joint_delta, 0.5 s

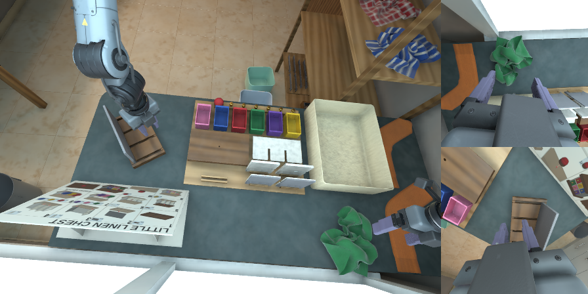R joints 50 60 -99 86 -44 -16 31, 353 -408 179, -1 0 -100, 98 -18 -1, 32. L joints -41 4 19 119 -30 -62 36, 224 351 222, 24 7 -97, 29 -96 0, 80. Torso joints 715. Base. Camera 506 -73 796, -35 -16 -92, -56 83 7

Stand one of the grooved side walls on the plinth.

R495398475608462361528500 L500500501500499500500501 B500500500
